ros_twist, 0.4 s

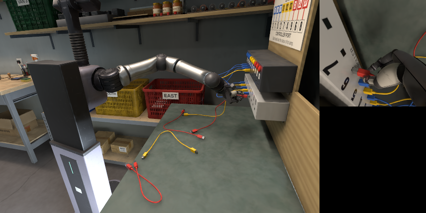R 374 -723 183, 69 -72 -5, 7 13 -99, 2, tips 11 29 105, 13 51 106, 5 37 56, -9 35 50. Base. Camera -579 -794 521, 80 46 -39, 47 -88 -7

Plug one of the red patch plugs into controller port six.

twist: {linear: {x: -0.021, y: -0.007, z: 0.002}, angular: {x: 0.00, y: -0.02, z: 0.49}}
gripper: {position: 0.000}
thumb: {thumb_x: 0.000, thumb_y: 0.000, thumb_z: 0.000}
index: {index_x: 0.000, index_y: 0.000, index_z: 0.000}
middle: {middle_x: 0.000, middle_y: 0.000, middle_z: 0.000}
ring: {ring_x: 0.000, ring_y: 0.000, ring_z: 0.000}
cmd_vel: {linear: {x: 0.000, y: 0.000}, angular: {z: 0.000}}
